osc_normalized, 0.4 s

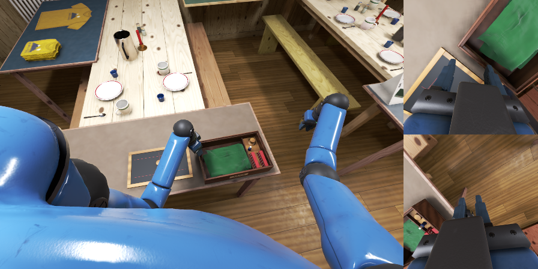R 688 -327 162, 17 1 -98, 8 -100 0, 22. L 445 163 105, 16 -11 -98, -52 -85 1, 62. Base. Camera 95 20 867, 49 15 -86, 29 -96 0

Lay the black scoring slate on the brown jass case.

[0.000, 0.000, 0.000, 0.000, 0.000, 0.000, 0.54, -0.297, 0.509, -0.056, 0.024, 0.032, 0.175, -0.33, 0.000, 0.000, 0.000]
